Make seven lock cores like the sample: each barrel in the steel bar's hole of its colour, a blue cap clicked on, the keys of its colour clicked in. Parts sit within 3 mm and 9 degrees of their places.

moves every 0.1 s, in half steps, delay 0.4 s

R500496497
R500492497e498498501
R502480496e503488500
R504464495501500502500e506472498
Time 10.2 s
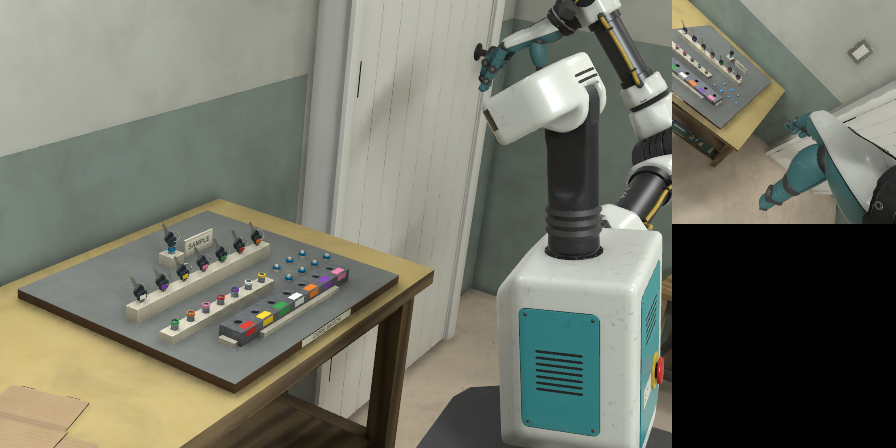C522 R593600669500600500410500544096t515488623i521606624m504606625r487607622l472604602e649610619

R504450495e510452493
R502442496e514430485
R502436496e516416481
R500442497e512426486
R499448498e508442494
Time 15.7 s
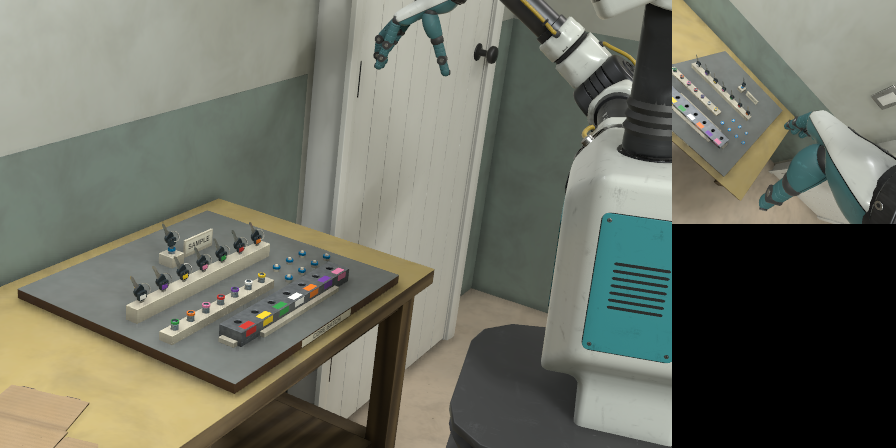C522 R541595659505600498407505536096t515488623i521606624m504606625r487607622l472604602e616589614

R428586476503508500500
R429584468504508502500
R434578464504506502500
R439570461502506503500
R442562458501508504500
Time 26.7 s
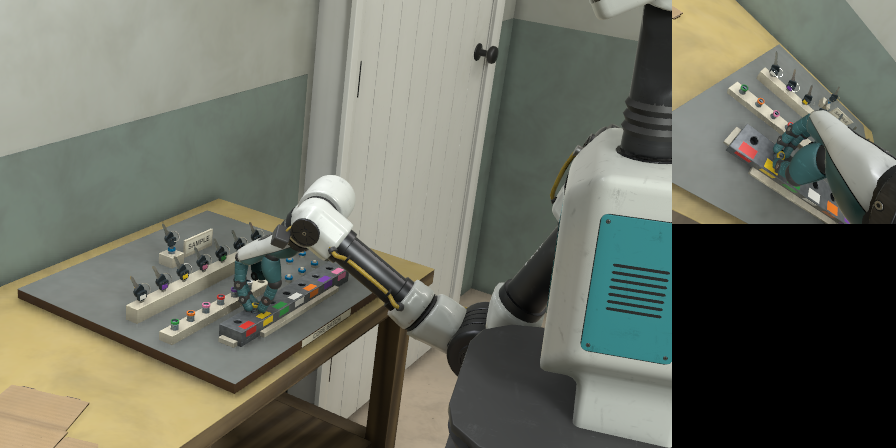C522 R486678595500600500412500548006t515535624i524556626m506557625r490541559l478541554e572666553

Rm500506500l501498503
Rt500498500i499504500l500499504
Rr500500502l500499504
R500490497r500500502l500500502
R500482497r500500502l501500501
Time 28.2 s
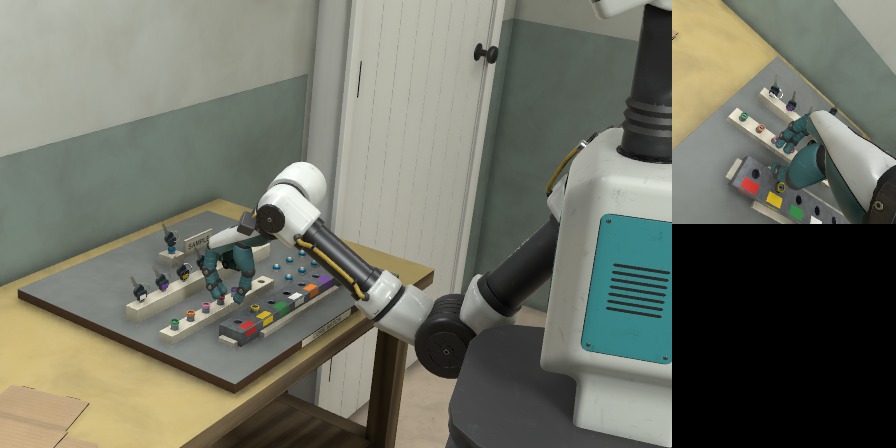C522 R468673590500600500415501553021t515529624i523565626m506565625r490540566l479539559e555659546

R499528498
R503526498
R502512499
hold
R500498497
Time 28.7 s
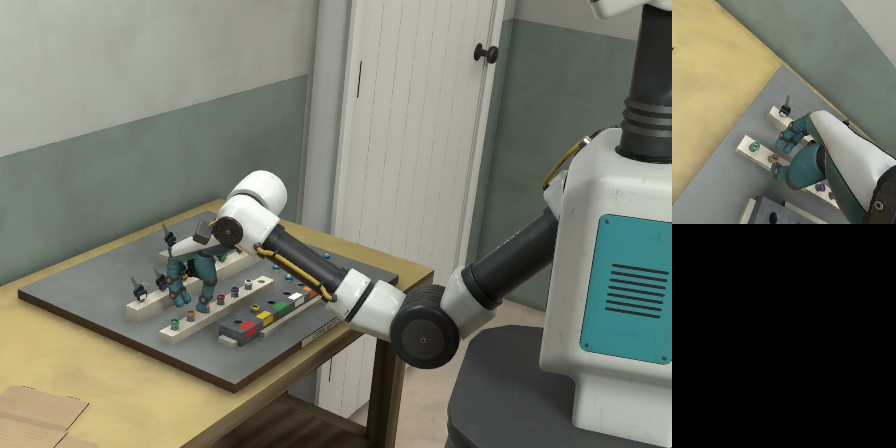C522 R461678588500600500416500554021t515529624i523565626m506565625r490540566l479539559e550656543

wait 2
Rt500504500i500494500m500495500
hold
Rt500504500i500493499m500495500
Rt500504500i500493499m500495500
Rt500504500m500495500
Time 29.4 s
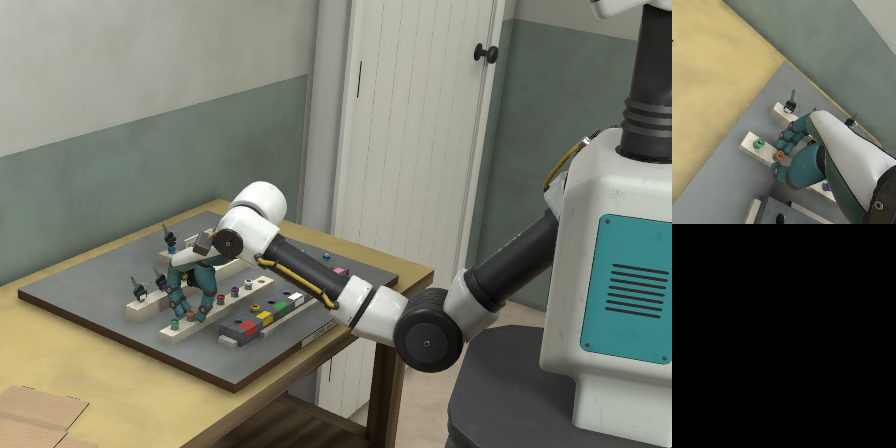C522 R461680588500600500416500554019t515530624i523563626m506564625r490540566l479539559e550656543

Rt500499500i500501500m500495500
Rt500502499i500499499m500499499
Rt500506498i499498499m500499498r500500498l500500498
Rt500505498m500500499r500500497
Rt500504499r500500497l500500497
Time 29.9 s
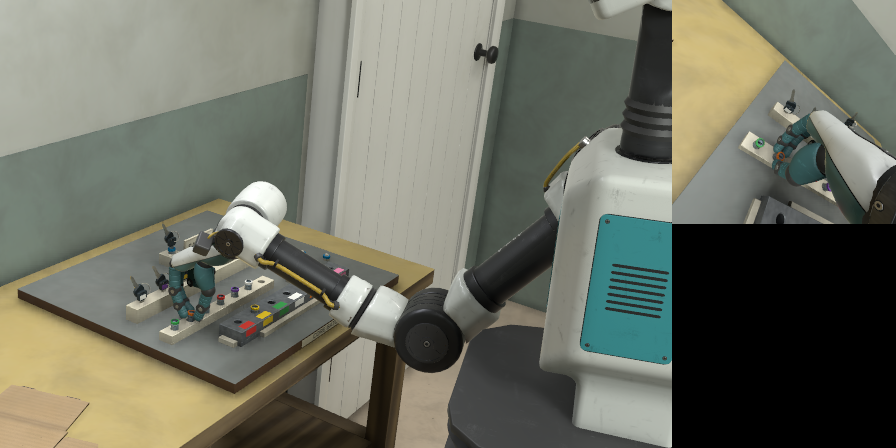C522 R461680588500600500416500554008t515534625i524556625m506557626r490540566l479539559e550656543

R502494499r500501498
R502486499i500496499r500501498l500501498
R502476499
R500462497
R503450498
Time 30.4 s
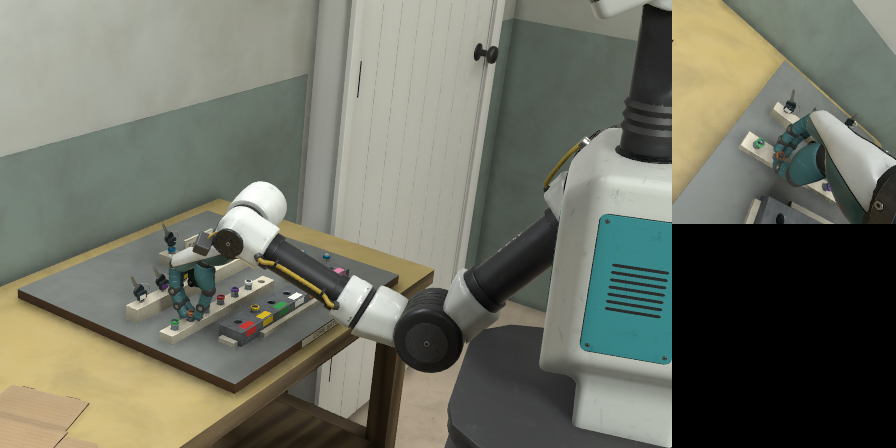C522 R461680588500600500416500554007t515535624i523557625m506557625r490540563l479539557e550656543

R512454506
R525468517
R549484536500498500500
R568492552500496500500
R581496562t501504499i499498499m500498499r500500499
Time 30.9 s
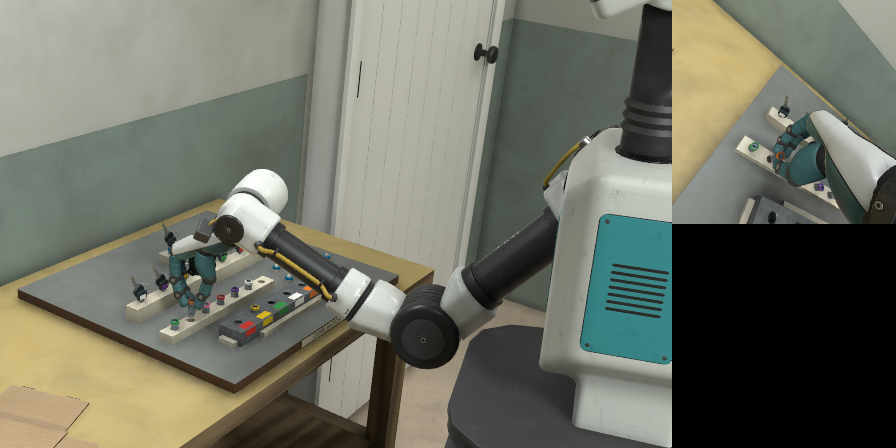C522 R462671589500600500416499554007t515535624i524555625m506557625r490541561l478540555e548655544

R585496564499496498500l501500499
R586496563
R585496564500496500500
R585496564
R585496564500496500500
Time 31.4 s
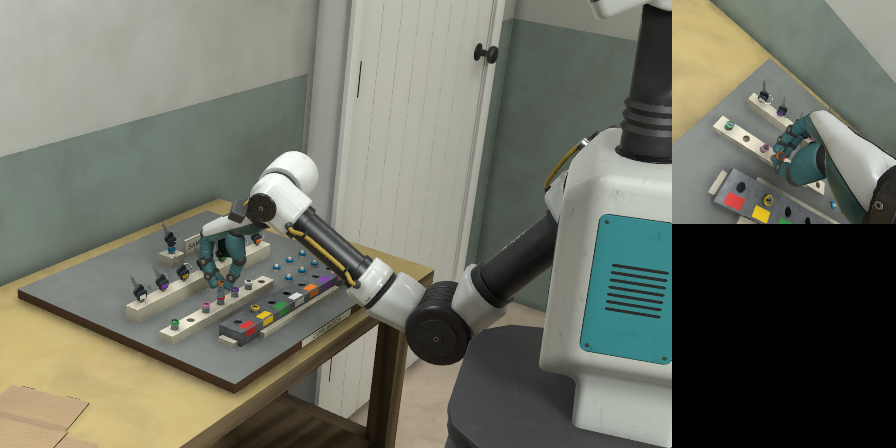C522 R476670601500600500415499552007t515535624i524556625m506557625r490541561l478540555e561660558

R577496557
R566496549500498500500t501505499i499497499
R541500529500498500500r499501499
R519506513
R506510501
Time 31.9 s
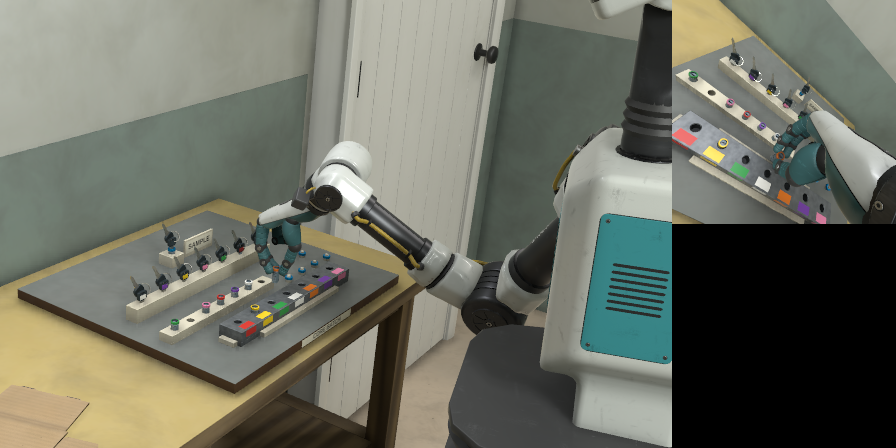C522 R499670619500600500413500549007t515535624i524556625m506556625r490541560l479540554e588656582

R502512499
hold
hold
hold
R499502498
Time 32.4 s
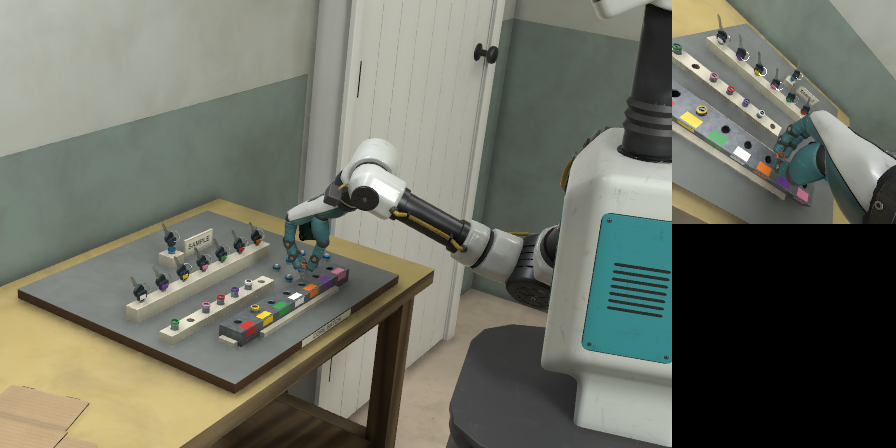C522 R505672623500600500413500549007t515535624i524556625m506556625r490542560l479540554e598652588

R498508497
R498514497
R500516497
R502516499
R502514499
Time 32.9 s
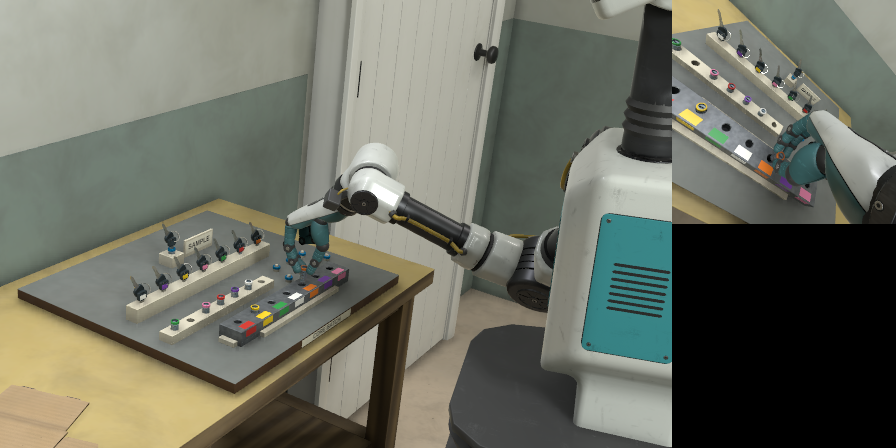C522 R504674624500600500413500549007t515535624i524556625m506556625r490542560l479540554e597653588

R500508497
hold
hold
hold
Rt500502500i500498500m500499500
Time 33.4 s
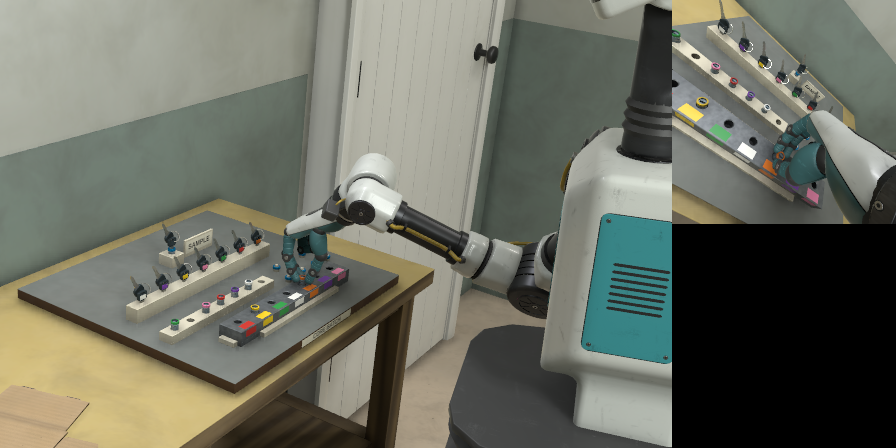C522 R504678624500600500413500549007t515535624i524556625m506556625r490542560l479540554e598654586

Rt500499500i500499500m500499500
Rt500498500i500502500m500502500
Rt500496500i500505500m500505500
Rt500494500i500508500m500508500r500500502l500500501
Rt500497500r500498503l500499502
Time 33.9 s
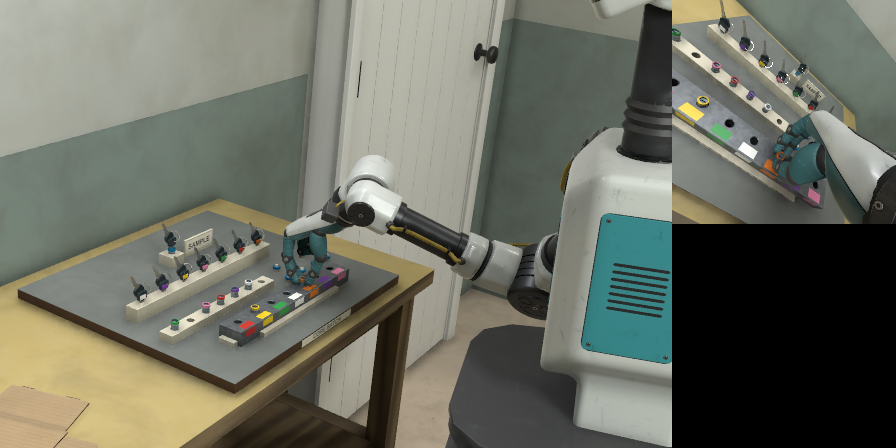C522 R504678624500600500413500549008t515534624i524556626m506557625r490542560l479540554e598654586

Rr500498503l500498503
Rr500499503l501499503
R502492499l500500502
R502482499r500500502l500500502
R496472495t500499500r500500502
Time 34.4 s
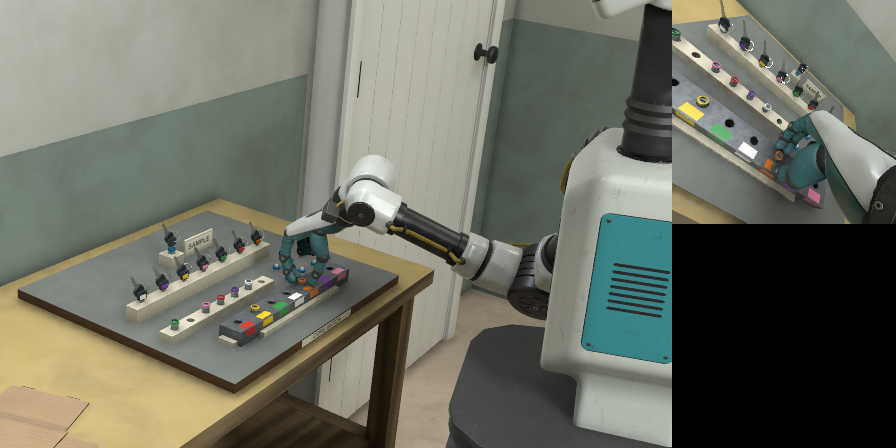C522 R504678624500600500413500549021t515529624i524564625m506565625r490540562l478539556e598654586

R486468491
R463474483500502500500
R433486473500504500500
R407494462500506500500
R396498457500508500500
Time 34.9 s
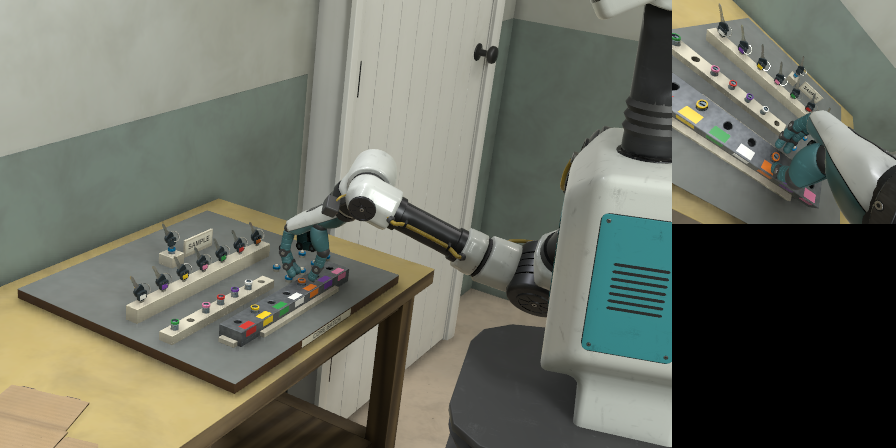C522 R503674623500600500413500549021t515529624i524565625m506565625r490540566l478539559e596654586

R406498460
R429502468502504499500
R459512481
R483526490501502502500
R498530497
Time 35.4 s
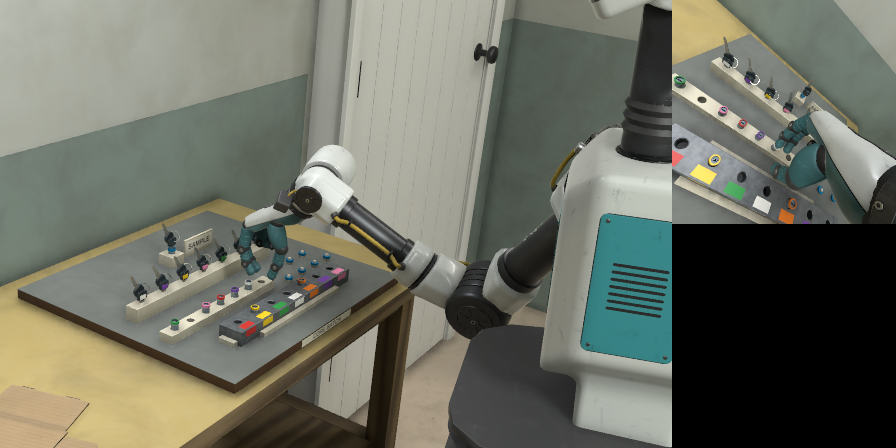C522 R480673614500600499415500553022t515528624i524565625m506565625r490540566l478539559e567658569

R503524498
R503514498
hold
R500498497
hold
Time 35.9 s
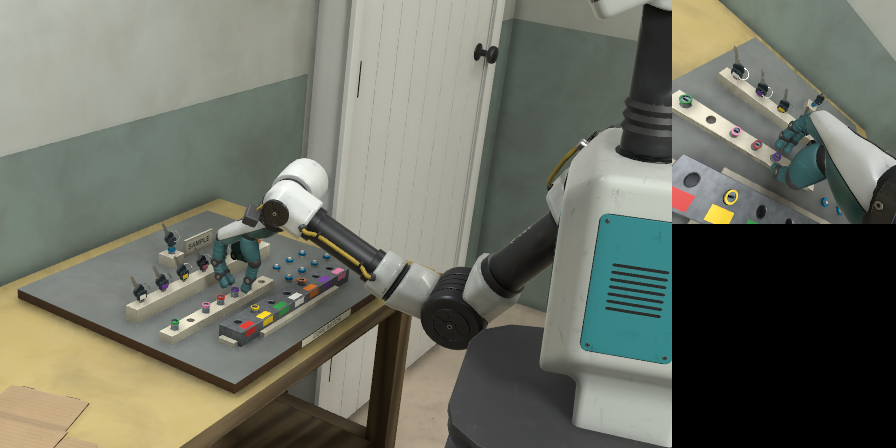C522 R477679612500600500416500554022t515528624i524565625m506565625r490540566l478539559e563658564

hold
Rt500505500i500495500m500495500
hold
Rt500505500i500494500m500495500
Rt500505500i500494500m500495500
Rt500504500i500494500m500495500
Rt500501500i500494500m500495500
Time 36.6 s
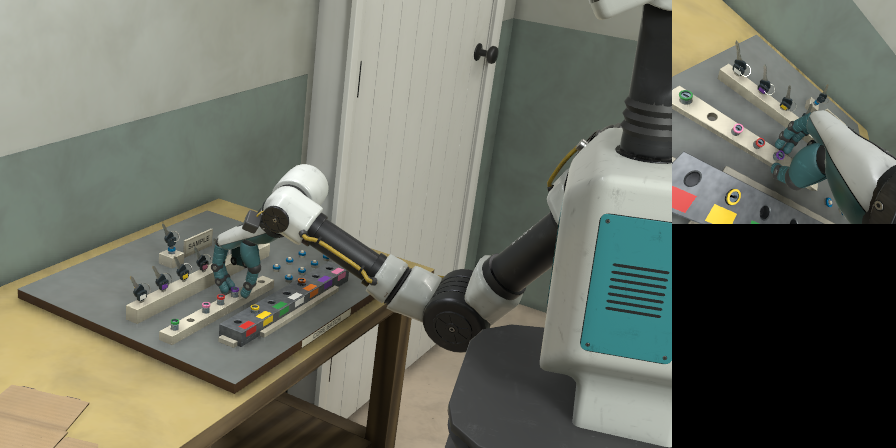C522 R477680612500600500416500554014t515532624i524561626m506561625r490540566l478539559e563658563

Rt500504499i499498499m500499499
Rt500507497i499498498m500499498r500501498l501501498
Rr500500497
Rt501506498m500498499r500500497l501500497
R500494497t501504499i499497499m500497499r500500497l500500498
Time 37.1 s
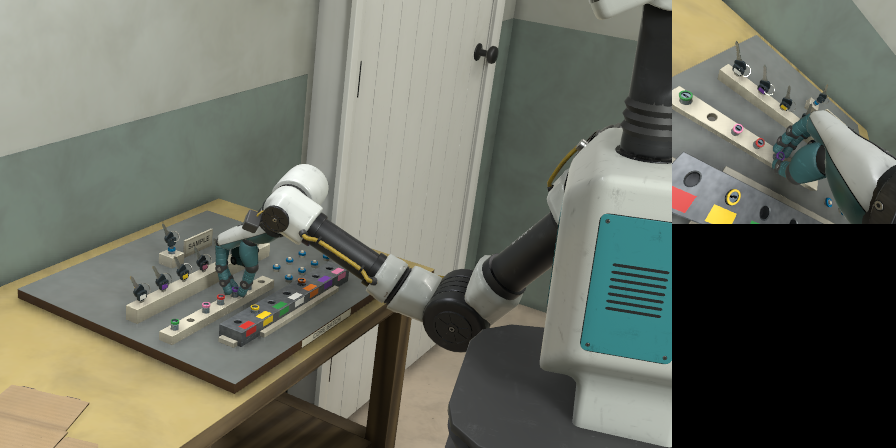C522 R477680612500600500416500554007t515534625i524555626m506556626r490540566l478539559e563658563

R500486497r500500497l500500498
R500474497
R502458499r500501498l500501498
R506450501
R519456509
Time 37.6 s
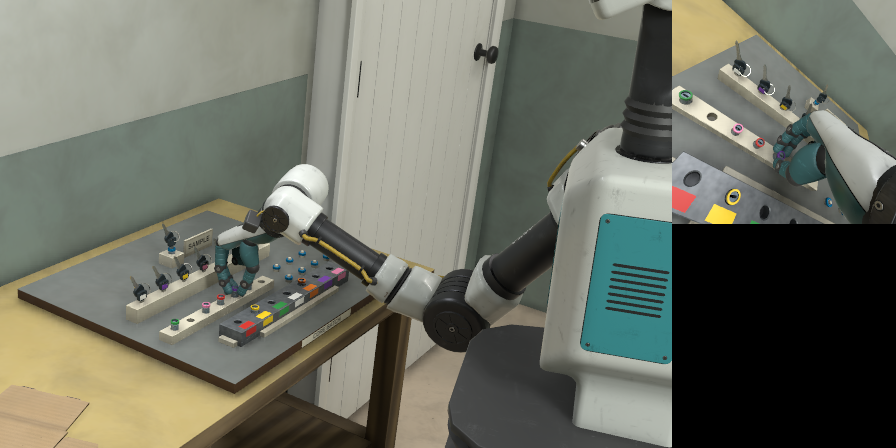C522 R477680612500600500416500554006t515536624i524556625m507558625r490540562l479539556e563658564

R537470520500498500500
R565486537500496500500
R587494550500496500500
R598496555500496500500
R599496554500494500500
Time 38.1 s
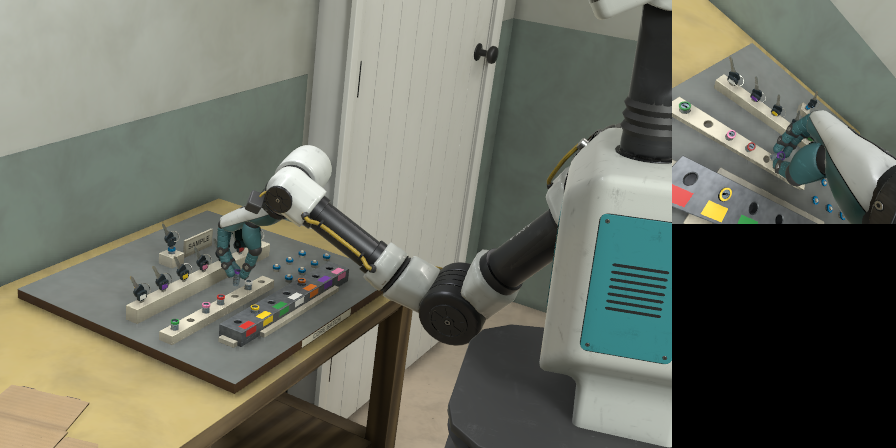C522 R480670615500600500416500554007t515535624i524556625m507557625r490541559l478540554e564657568

R592496551500494500500
R582496544
R556498528499498498500
R529504513499498498500
R510510503
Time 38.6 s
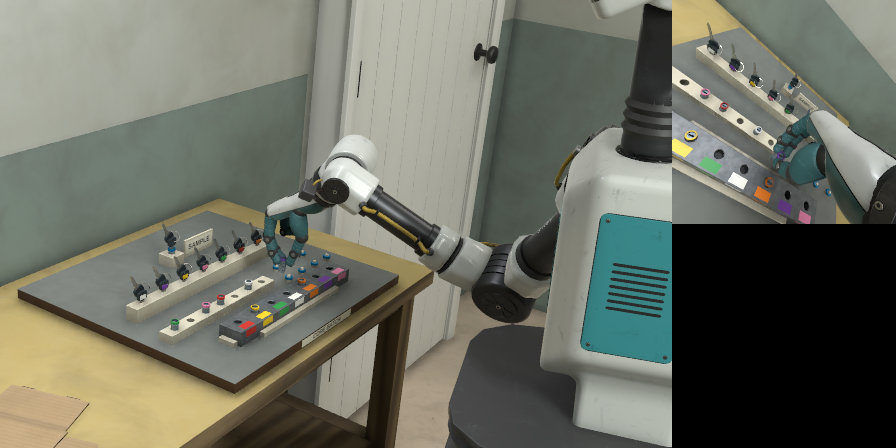C522 R503670629500600501413499550007t515535624i524556625m507557625r490541559l478540554e595650590

R503512500
R500508500
hold
hold
hold
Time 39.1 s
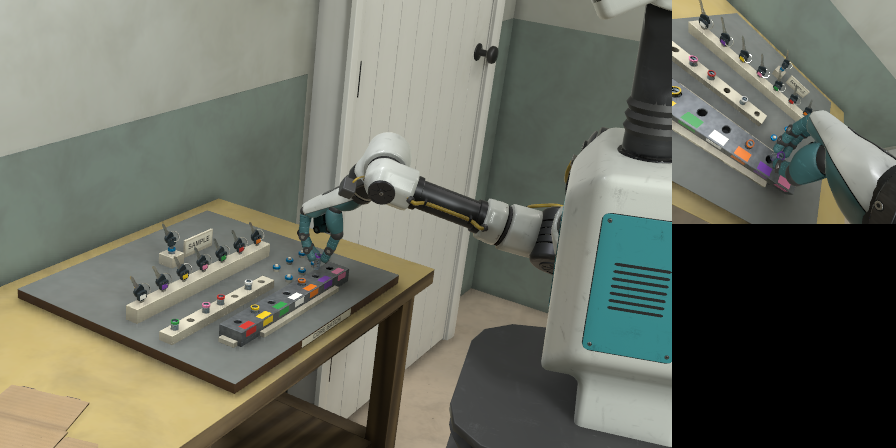C522 R511672633500600500413500549007t515535624i524556625m507557625r490541559l478540554e607642597

R500502497
R499508498
R499514498
R500516497
R500516497
R500514497
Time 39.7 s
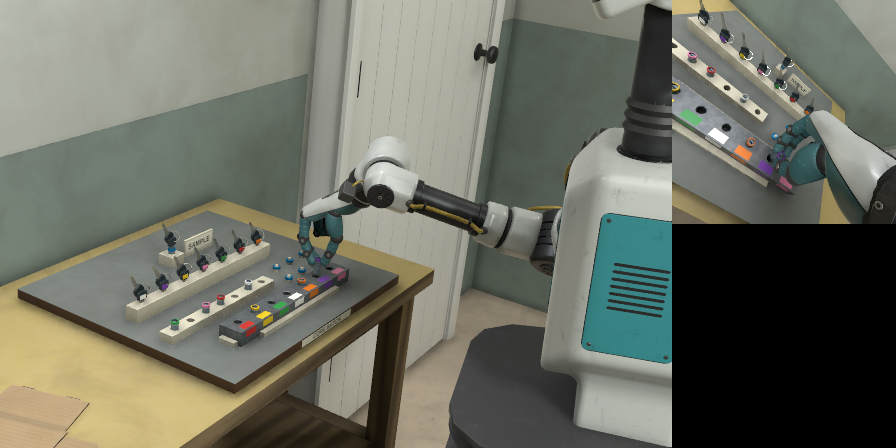C522 R511674633500600500413500549007t515535624i524556625m507557625r490541559l478540554e607643596

hold
R500500497
hold
hold
Rt500503500i500499500m500499500
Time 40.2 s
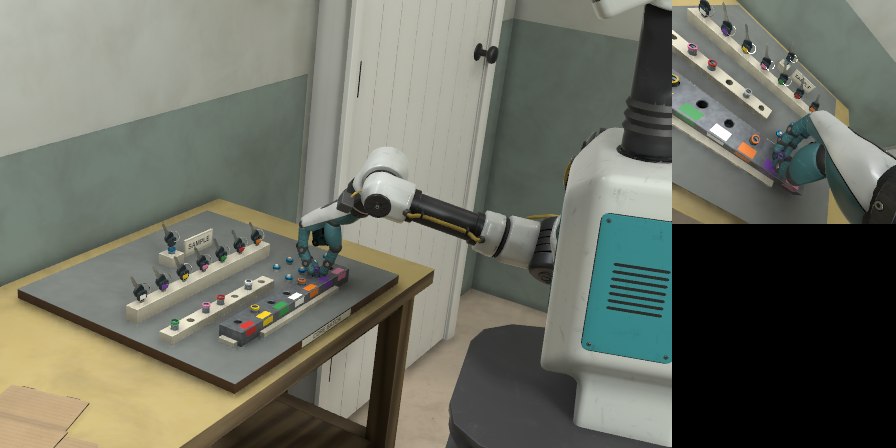C522 R510678633500600500413500549007t515535624i524556625m507557625r490541559l478540554e606646594

Rt500501500i500499500m500499500
Rt500498500i500502500m500502500
Rt500496500i500504500m500504500
Rt500494500i500509500m500507500r500500502l500500501
Rt500496500r500500503l501499503
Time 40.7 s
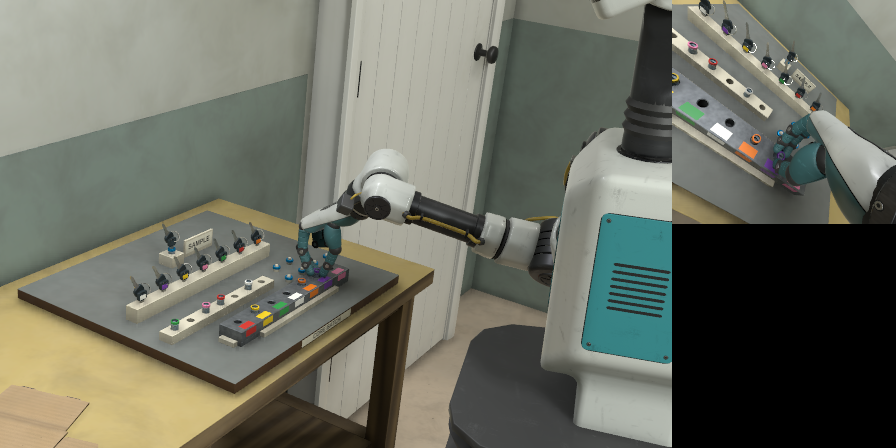C522 R511678633500600500413500549007t515535624i524556626m507558625r490541559l478540554e606646594

Ri500504500r500500503l501498503
Rr500500503l501499503
R500490497l500500502
R500480497r500500502l500500502
R495472496r500500502
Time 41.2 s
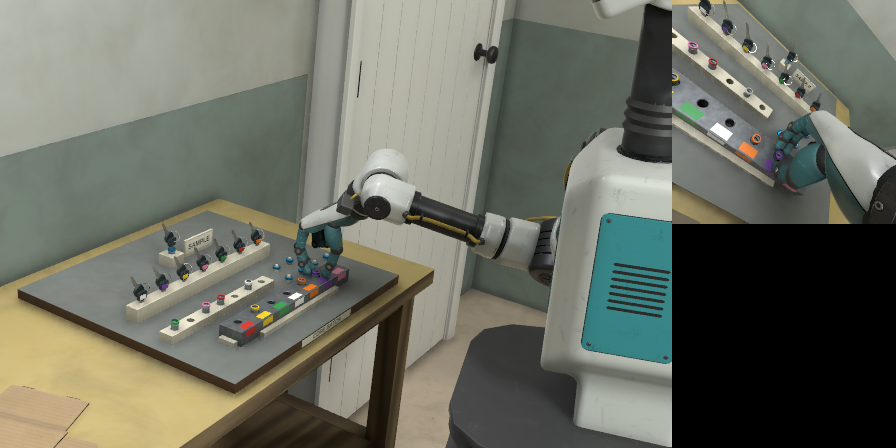C522 R510678633500600500413500549021t515529624i524565626m507565625r490541562l479539556e606646594

R484470492l500500501
R461476481501502502500
R430486469501504502500
R406496457500506500500
R394498451499506498500
